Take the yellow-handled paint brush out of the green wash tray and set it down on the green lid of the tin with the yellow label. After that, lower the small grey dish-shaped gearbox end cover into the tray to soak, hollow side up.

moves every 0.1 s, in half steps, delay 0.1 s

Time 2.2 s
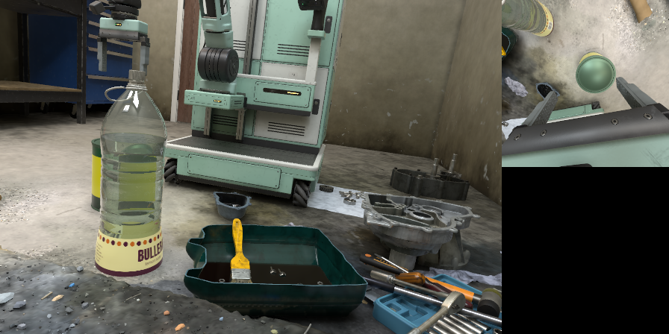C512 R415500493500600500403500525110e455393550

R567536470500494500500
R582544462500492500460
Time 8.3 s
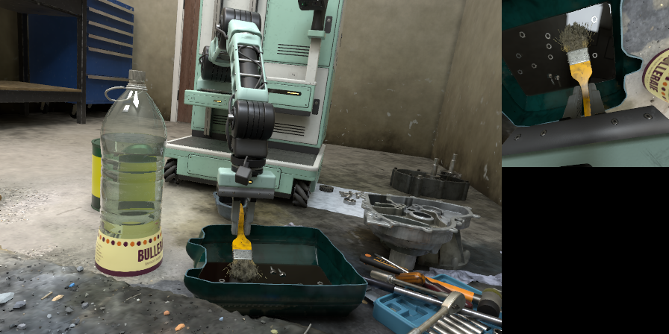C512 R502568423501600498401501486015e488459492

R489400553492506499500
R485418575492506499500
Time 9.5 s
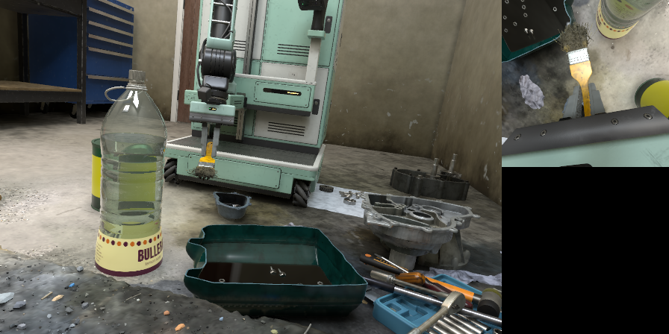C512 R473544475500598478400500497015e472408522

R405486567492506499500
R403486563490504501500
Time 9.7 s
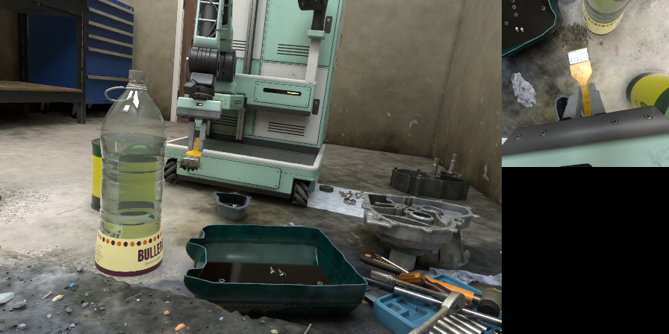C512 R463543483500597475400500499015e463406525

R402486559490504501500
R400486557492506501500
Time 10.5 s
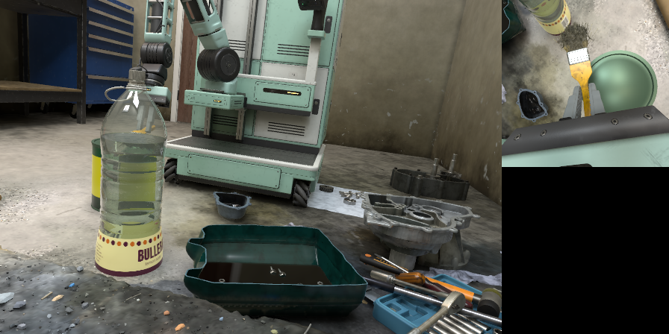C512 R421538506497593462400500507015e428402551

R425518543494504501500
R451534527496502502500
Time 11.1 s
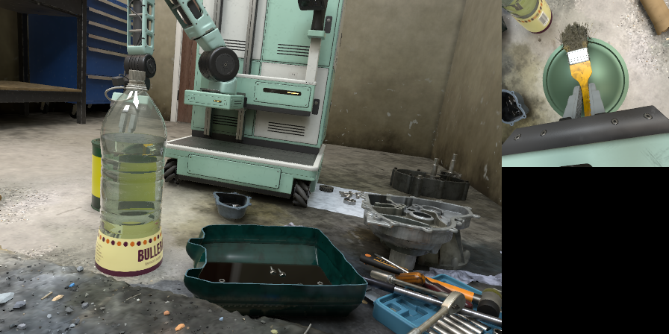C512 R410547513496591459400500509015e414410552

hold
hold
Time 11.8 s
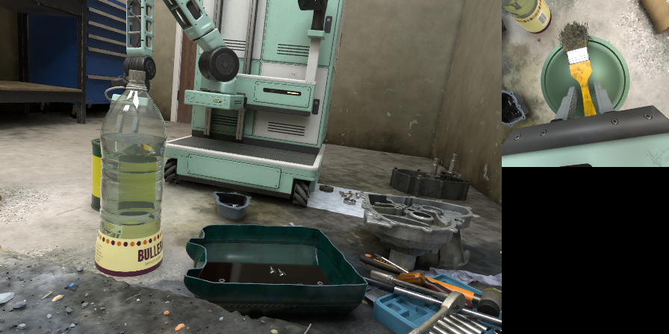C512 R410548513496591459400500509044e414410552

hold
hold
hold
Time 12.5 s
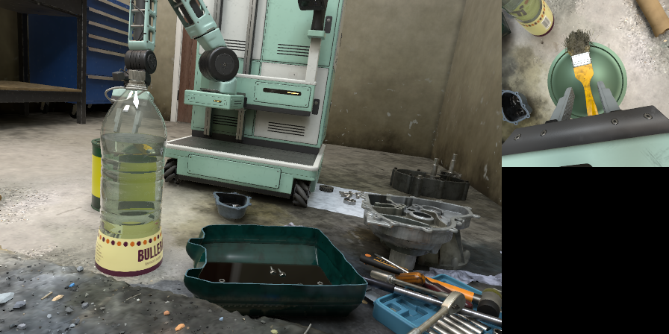C512 R412540511497592460400500508044e420404557

R555480433506494501500
R564512424506494499512
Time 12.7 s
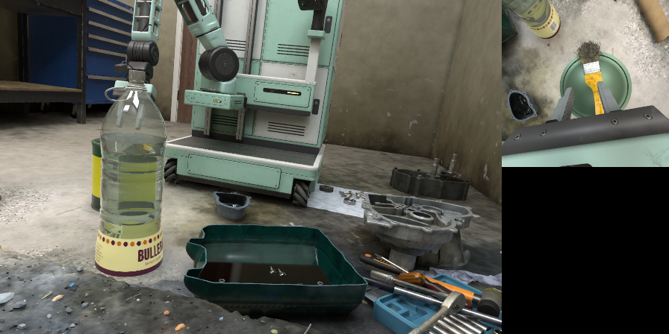C512 R417537504497592462400499506044e426402553

R566530420508492499500
R568534420508492501500
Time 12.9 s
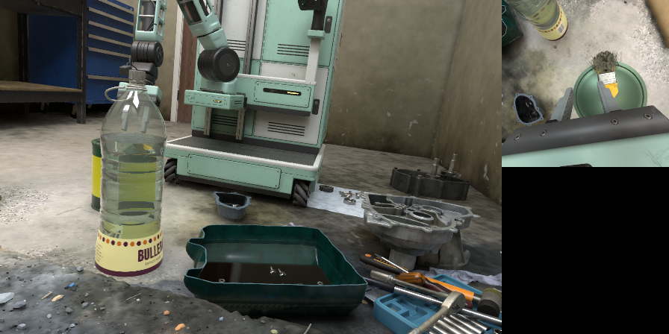C512 R424540495499594465400500503044e429404543

R573534429506494501500
R580538438506494501500
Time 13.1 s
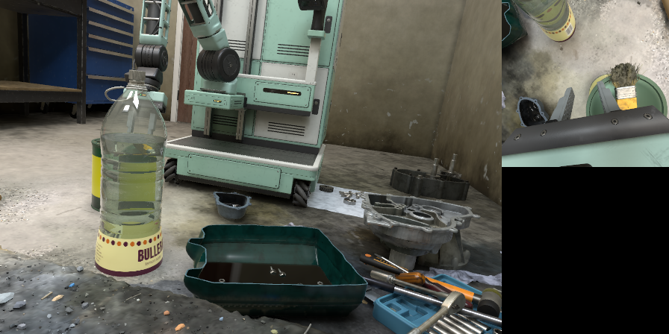C512 R431544488499594467400500501056e435407533

R587540456506494501500
R595542475506494501500
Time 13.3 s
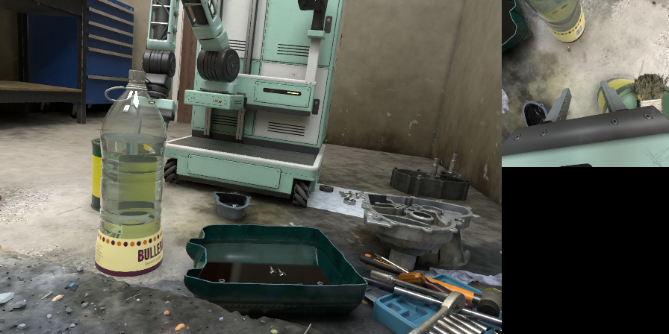C512 R440548482500595469400500499056e443411525

R596542503506494501500
R596540525508492501500
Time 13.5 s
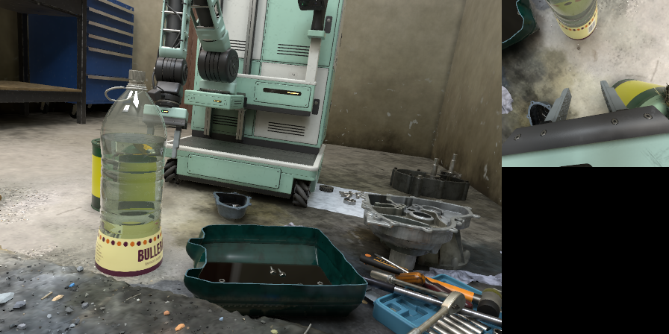C512 R450553482501596472400500497056e451414518

R592536545508492501500
R589534557506494501500
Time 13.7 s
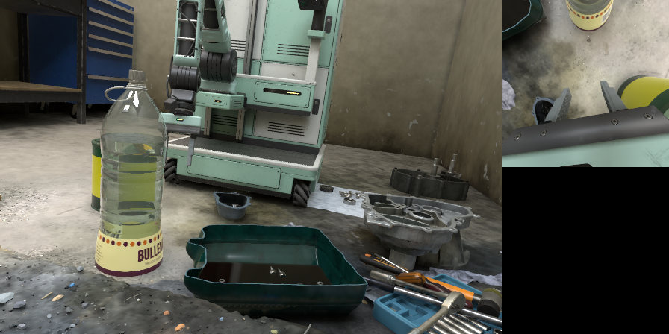C512 R460557486501597475400500494056e460416514

R582534564506494501500
R582534566508494501500
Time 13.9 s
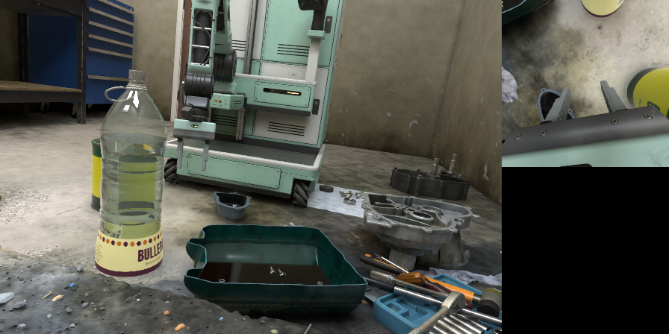C512 R469561493502597477400500492056e468419511

R576540562508494501500
R567550555506494501500
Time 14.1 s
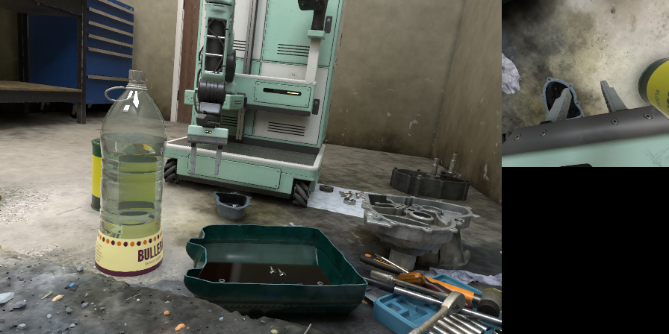C512 R477565499502598480401499490056e477422508

R548560541506494501500
R530564525506494501500
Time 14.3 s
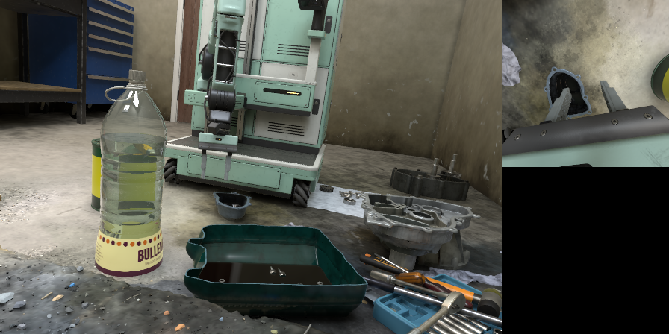C512 R482571504502598482401499487056e483429504

R513556511
R504544504
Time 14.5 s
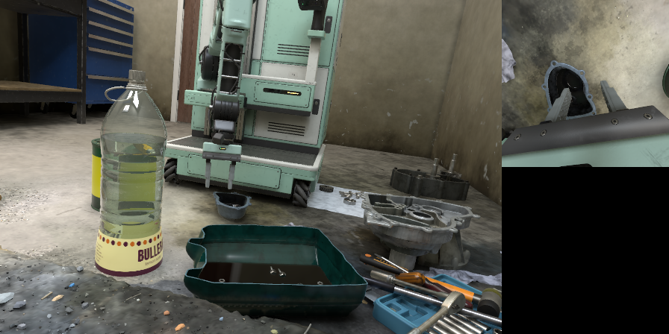C512 R484578505502599483401499486056e485436500

R500524500
R500508500
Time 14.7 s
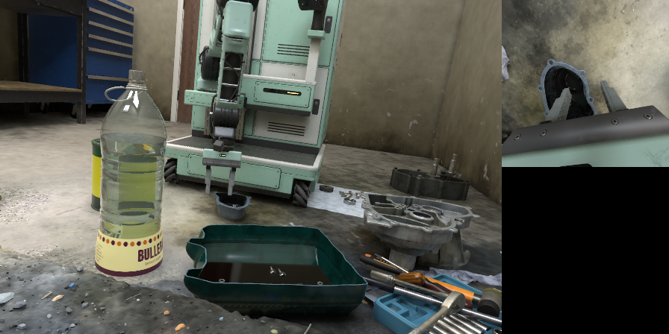C512 R484581505502599483401499486056e485439499

hold
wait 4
R500522502
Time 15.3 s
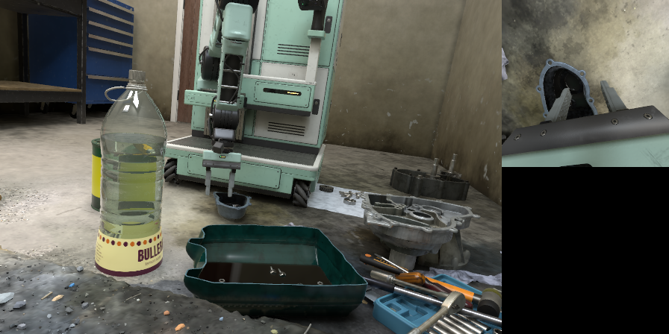C512 R484581505502599483401500486056e485439499

R498544502498500498500
R498548502
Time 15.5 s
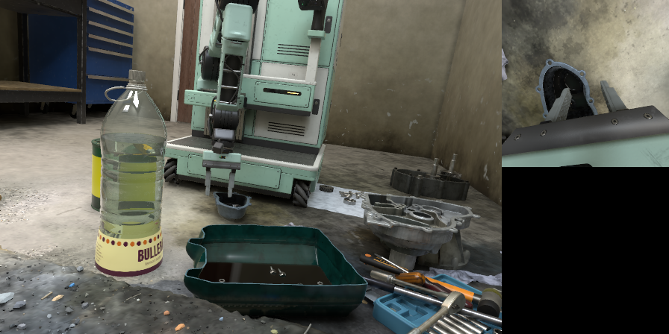C512 R484584505502599483401500486056e485444496

R500536500
R500520500
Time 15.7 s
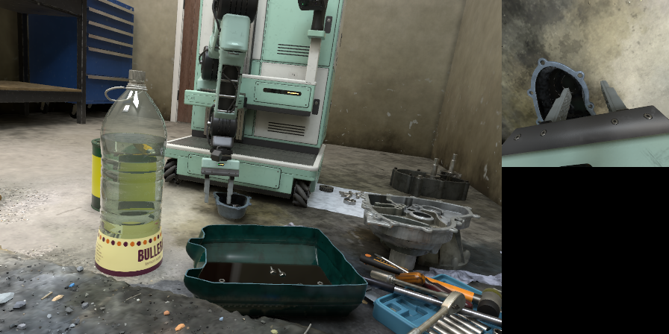C512 R484589505503598483401500486056e484449494

hold
hold
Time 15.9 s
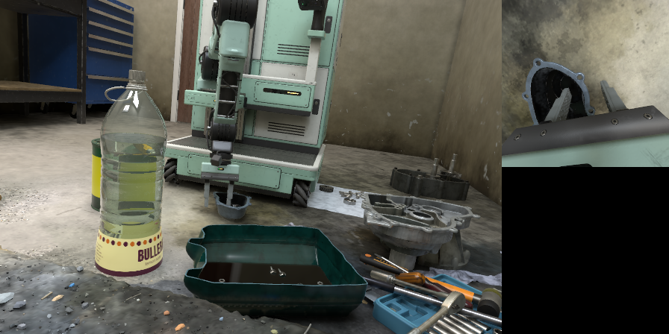C512 R484591506503598483401500486056e484450494

R500498500500500500460
R500498500500502500460
R500498498500502500460
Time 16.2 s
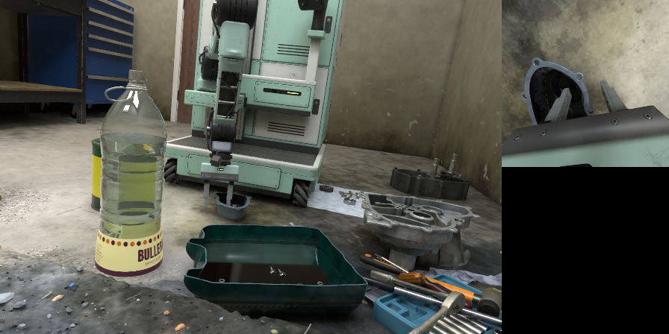C512 R484590506503598483401500486056e484450494

hold
R500498500
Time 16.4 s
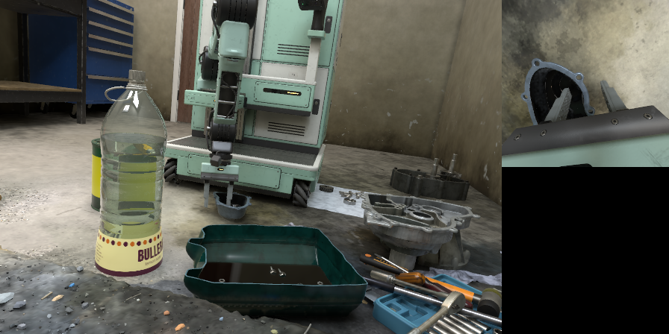C512 R484590505503598483401501487026e484450494

R500498500500498500474
hold
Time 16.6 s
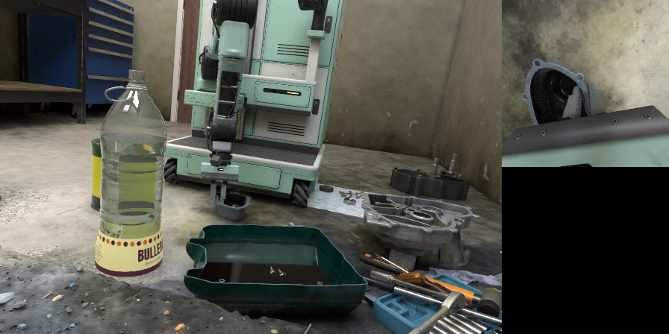C512 R484590505503598483401501486016e484450494

hold
hold
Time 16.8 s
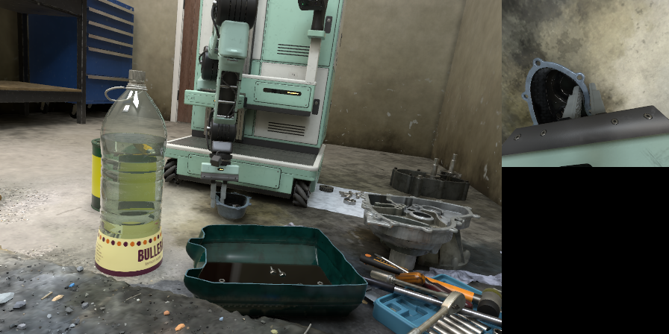C512 R484590505503598483401501486014e484450494

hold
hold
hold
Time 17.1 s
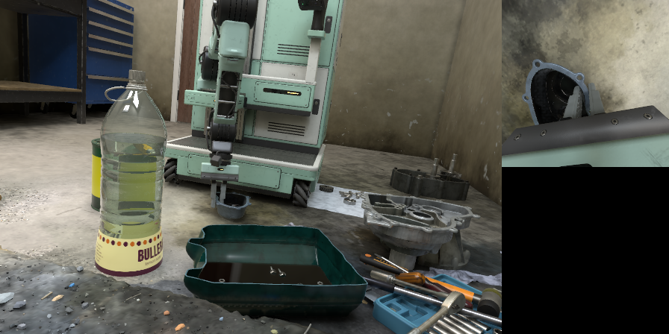C512 R484590505503598483401500486014e484450494

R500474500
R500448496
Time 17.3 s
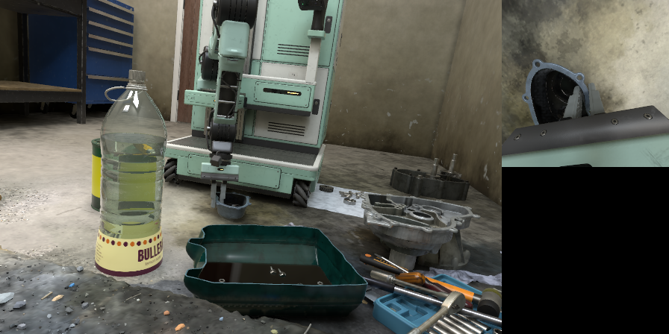C512 R484589505503598483401500486014e484449494

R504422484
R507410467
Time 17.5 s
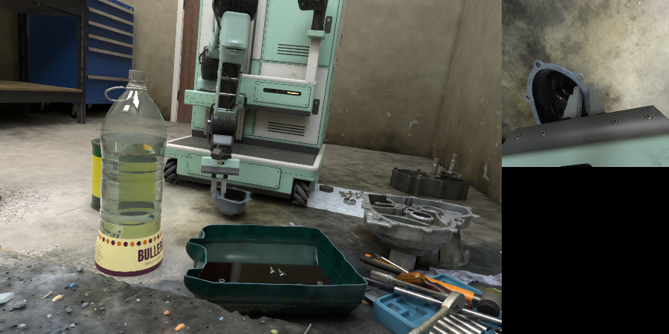C512 R484582504503598483401500486020e484440498

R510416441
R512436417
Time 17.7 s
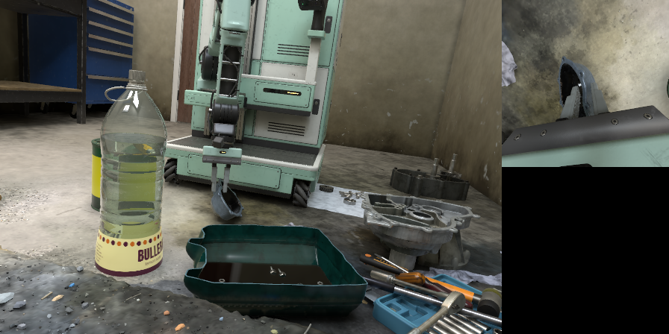C512 R485573499503598483401501486022e483430504

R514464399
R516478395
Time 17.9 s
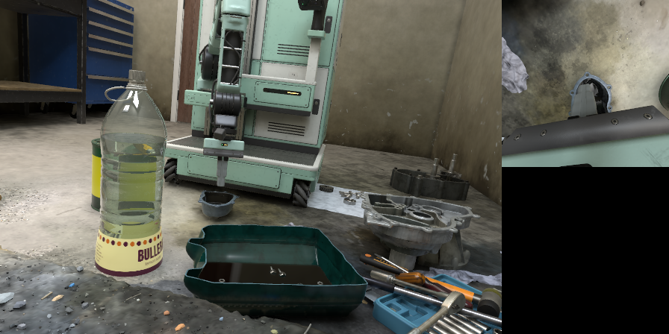C512 R486568488503598483401501486000e482426506

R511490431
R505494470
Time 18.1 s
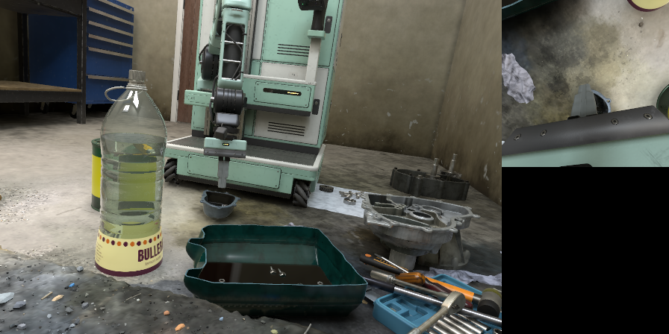C512 R488567480503599483401501486000e483426506

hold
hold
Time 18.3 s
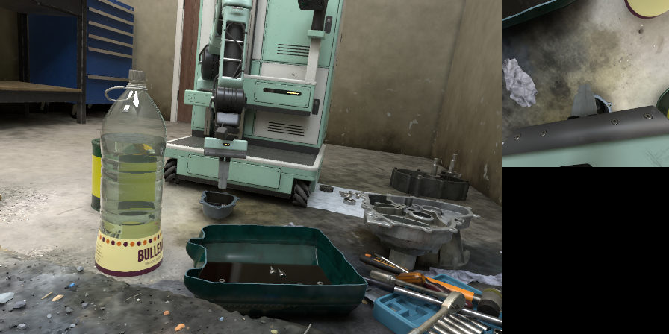C512 R488567479503599483401501486000e483426506

R506504523504508500540
R512512545508516501540
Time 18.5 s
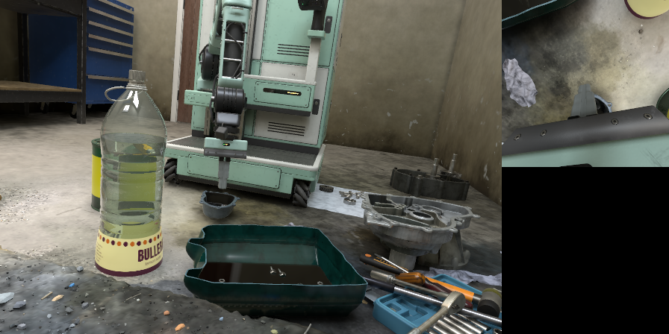C512 R488567481503599484401501488000e483426506

R518518566512522501540
R521520576514528501540
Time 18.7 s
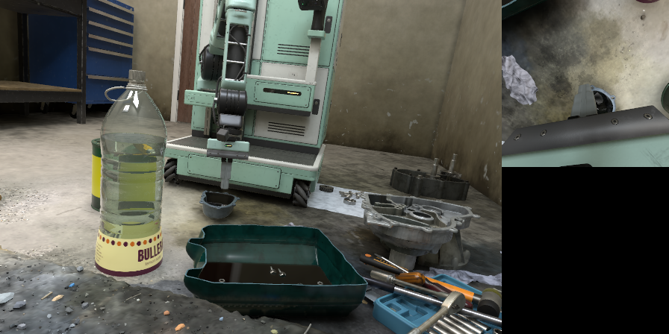C512 R490569487501599488400501496022e487427507

R522520583514530501534
R522522583514528501500
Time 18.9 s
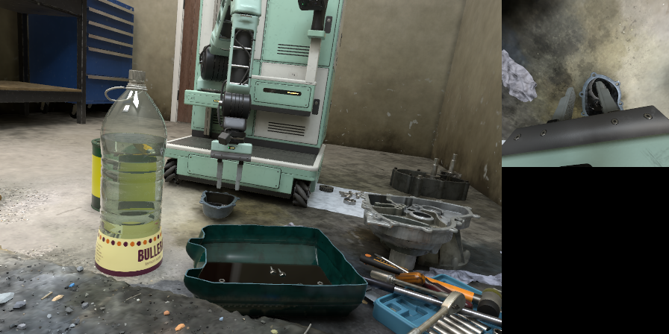C512 R492572496500600493400500507056e491428507

R519526568512524499500
R515532552510520499500
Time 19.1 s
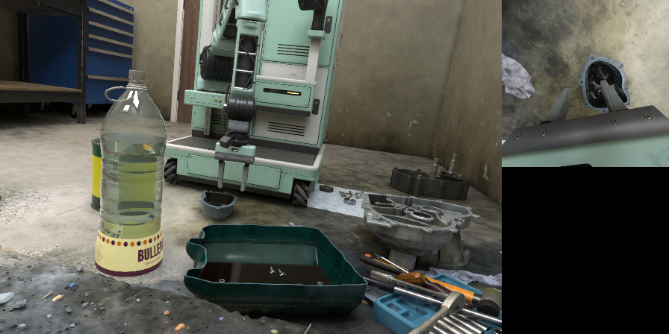C512 R494574503499600497401500515056e493430506

R507534529
R503532512
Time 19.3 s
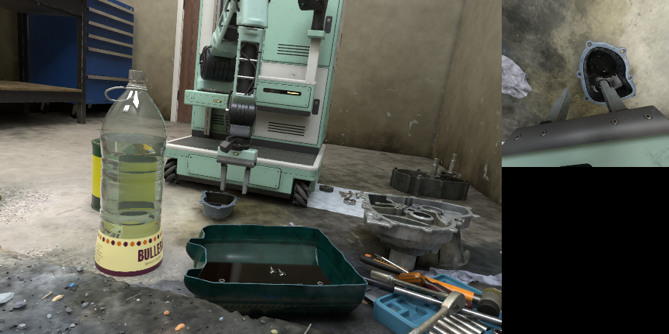C512 R495578507499600500402499520056e493434503

R502520502
hold
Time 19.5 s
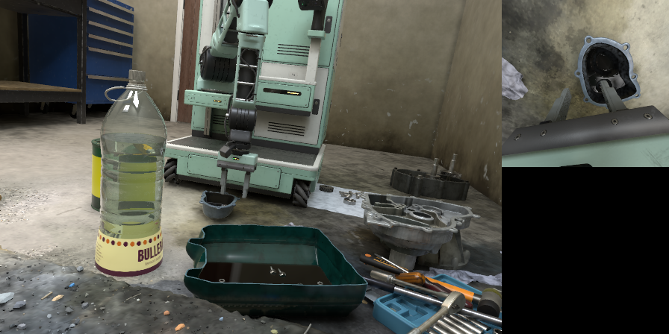C512 R495581507499600500402499520056e494437502

R500500498
hold
hold
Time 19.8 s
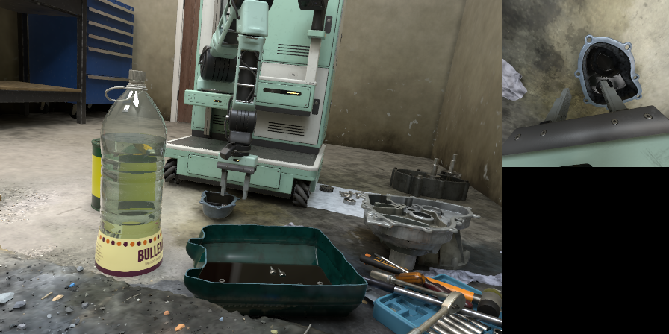C512 R496581507500600500402500520056e493437502

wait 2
R500522500500502500500
R500544500
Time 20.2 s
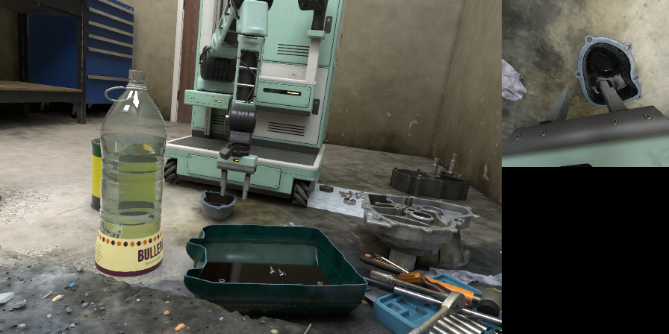C512 R496581507500600500402500520056e493439501

R500550500
R500536500500500498500
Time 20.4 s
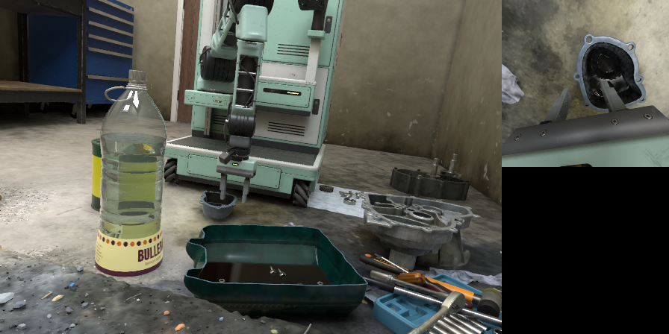C512 R495587507499600500402499521056e493444498

R500520500
hold
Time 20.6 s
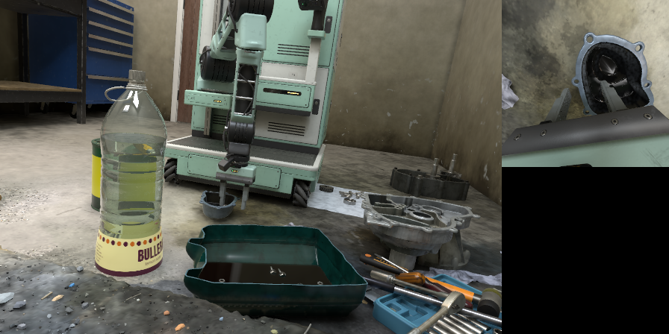C512 R495590507500600500402500521056e492447497

hold
R500498500500500500460
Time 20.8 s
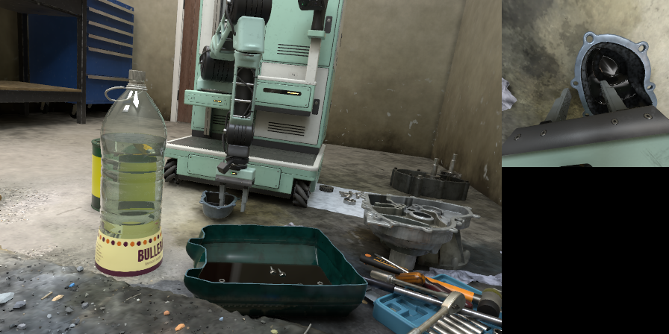C512 R495591507500600500402500521056e492447496

R500498500500500500460
R500498500500500500460
hold
